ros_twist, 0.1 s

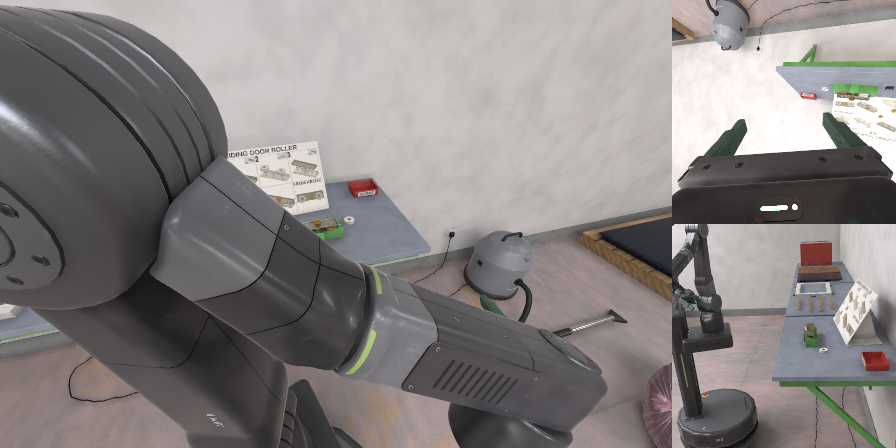R 23 -366 1108, 64 -65 -42, 59 76 -27, 110. Base. Camera -99 -44 1502, 67 -43 -60, -54 -84 0

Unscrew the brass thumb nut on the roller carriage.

twist: {linear: {x: -0.001, y: -0.005, z: -0.002}, angular: {x: 0.00, y: 0.00, z: 0.00}}
gripper: {position: 0.110}
cmd_vel: {linear: {x: 0.023, y: -0.171}, angular: {z: 0.00}}
